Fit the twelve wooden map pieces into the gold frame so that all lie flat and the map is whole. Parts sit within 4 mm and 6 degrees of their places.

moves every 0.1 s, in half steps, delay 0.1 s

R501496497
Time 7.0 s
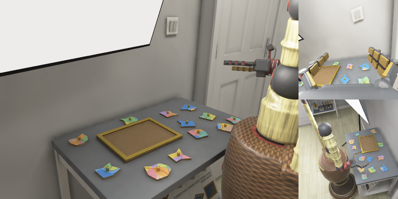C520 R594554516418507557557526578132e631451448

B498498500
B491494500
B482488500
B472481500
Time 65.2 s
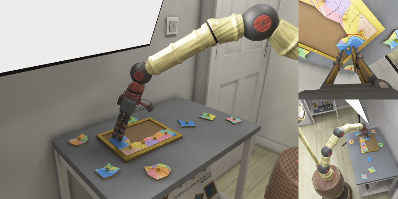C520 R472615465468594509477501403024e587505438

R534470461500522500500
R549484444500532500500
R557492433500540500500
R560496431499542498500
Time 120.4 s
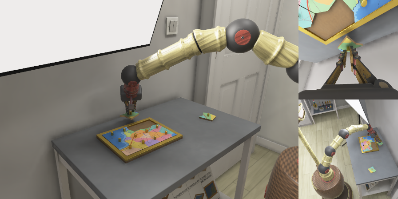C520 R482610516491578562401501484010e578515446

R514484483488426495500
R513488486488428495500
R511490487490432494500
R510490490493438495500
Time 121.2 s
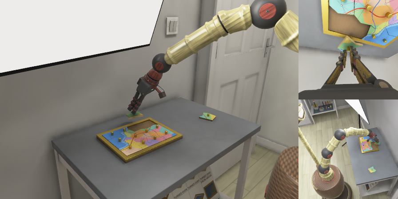C520 R486607510456586526451501413010e599496451

R508494489497442495500
R507496487498436496500
R506496485497432499500
R508496485496426502500
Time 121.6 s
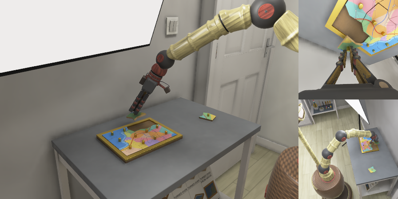C520 R487607507452587506490502400010e601496456

R508498485497424504500
R507502483496424509500
R507506483495424512500
R507508483492424514500
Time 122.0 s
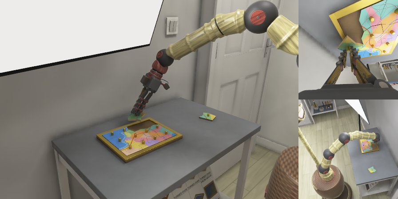C520 R489607504453586480540501408010e600501463

R507508483489424513500
R505510484486426512500
R505510484485428510500
R505510484488436507500
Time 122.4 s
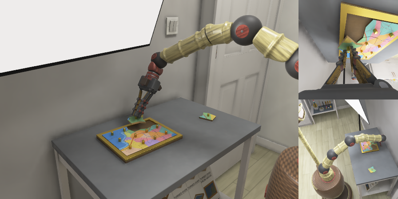C520 R489610501466579449583500445010e591517476

R507510487491450505500
R504514491495470503500
R504514495498486501500
hold
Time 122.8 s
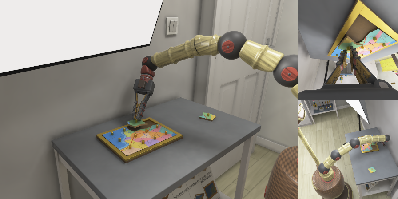C520 R489613499478576439594500466010e585527480

R504500498
hold
hold
hold
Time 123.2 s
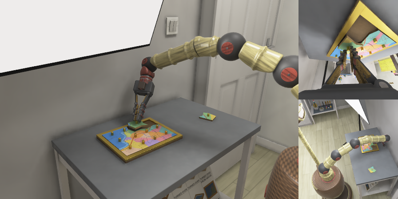C520 R490614499479576439594500467010e584529481

R503496501
R503498501
R502502499498500501500
R501506497
R501508497
